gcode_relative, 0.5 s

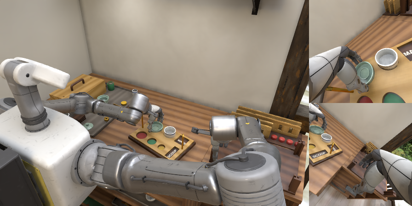R 446 -442 176, 0 0 -100, 100 9 0, 70, tips 12 8 134, 25 94 136, 6 94 135, -11 94 131. L 604 -81 47, 2 0 -100, -100 2 -2, 79, tips 11 -2 134, 26 -97 136, 7 -97 135, -11 -47 60. Base. Camera -247 -572 866, 71 41 -57, 49 -87 -2

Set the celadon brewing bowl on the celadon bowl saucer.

T1 G91 G1 X0.0 Y0.0 Z0.0 A0.0 B0.0 C0.0 S69.8
T2 G91 G1 X1.6 Y11.5 Z75.4 A0.0 B0.0 C0.0 S89.8
T2 M100 (thumb) -0.2 1.2 0.0
T2 M100 (index) 0.1 -3.4 0.0
T2 M100 (middle) -0.2 -3.3 0.0
T2 M100 (ring) 0.0 2.9 9.8
